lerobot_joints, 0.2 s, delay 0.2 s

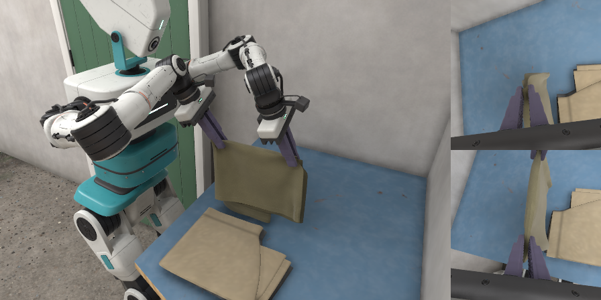R joints 109 22 -77 126 -92 82 107, 355 37 1065, 38 34 -86, 8 -94 -33, 9. L joints 116 -2 -105 60 96 -100 -121, 568 55 1063, 26 34 -90, 9 -94 -33, 11. Torso joints 328. Base. Camera 803 -699 1533, -44 75 -50, 86 51 1
{"right_j1.pos": 108.9, "right_j2.pos": 22.4, "right_j3.pos": -77.2, "right_j4.pos": 126.0, "right_j5.pos": -91.6, "right_j6.pos": 82.2, "right_j7.pos": 106.6, "right_grip.pos": 7, "left_j1.pos": 116.1, "left_j2.pos": -1.6, "left_j3.pos": -104.8, "left_j4.pos": 60.4, "left_j5.pos": 96.1, "left_j6.pos": -99.6, "left_j7.pos": -121.2, "left_grip.pos": 9, "t1.pos": 328.0, "forward.pos": 0.0, "left.pos": 0.0, "turn_left.pos": 0.0}

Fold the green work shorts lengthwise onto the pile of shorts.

{"right_j1.pos": 107.5, "right_j2.pos": 26.5, "right_j3.pos": -76.1, "right_j4.pos": 129.1, "right_j5.pos": -92.1, "right_j6.pos": 80.8, "right_j7.pos": 106.3, "right_grip.pos": 6, "left_j1.pos": 115.7, "left_j2.pos": -5.5, "left_j3.pos": -105.3, "left_j4.pos": 56.5, "left_j5.pos": 95.3, "left_j6.pos": -101.0, "left_j7.pos": -122.5, "left_grip.pos": 6, "t1.pos": 328.1, "forward.pos": 0.0, "left.pos": 0.0, "turn_left.pos": 0.0}
